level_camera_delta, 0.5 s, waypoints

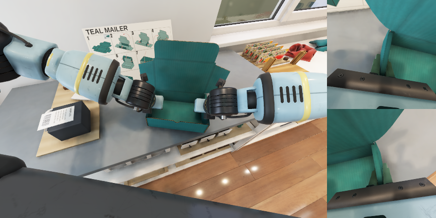R 179 417 327, 7 84 54, 99 0 -13, 9. L -50 416 352, 7 84 54, 99 0 -13, 9. Base. Head 9 52. Camera 452, 0 78 62, 100 0 0

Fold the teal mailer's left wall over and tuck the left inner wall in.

R501500499499500500498 L500499500501499500499 B496560476
